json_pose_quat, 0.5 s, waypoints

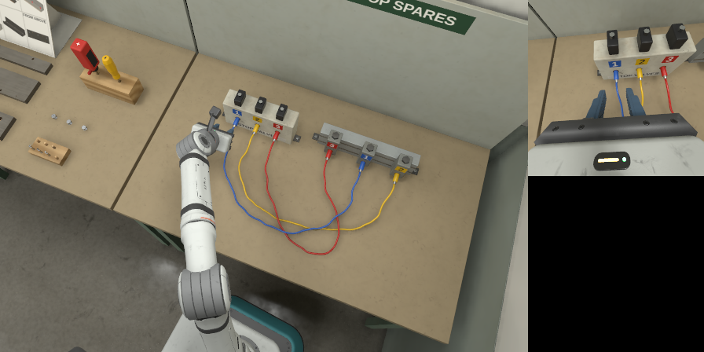R 630 333 150, 66 7 -75, 11 -99 0, 36. Camera 185 -40 1250, 31 17 -93, 46 -89 0
{"arm": {"position": [0.630, 0.333, 0.150], "rotation": [0.019, -0.933, -0.050, -0.355], "gripper": 0.036}}

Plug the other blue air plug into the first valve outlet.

{"arm": {"position": [0.596, 0.329, 0.178], "rotation": [0.017, -0.935, -0.050, -0.351]}}
